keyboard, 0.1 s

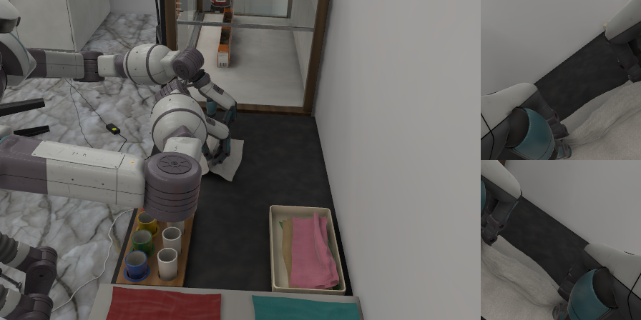R -41 864 1210, 1 100 0, 100 -1 1, 0, tips 19 46 153, 25 64 154, 6 62 154. L -25 865 1389, 1 100 -1, -99 1 14, 0, tips 23 -47 155, 31 -64 155, 6 -61 154. Base. Camera 927, 3 58 81, 100 -5 0

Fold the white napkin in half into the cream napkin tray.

R> d1 r2 s1 L> d1 r3
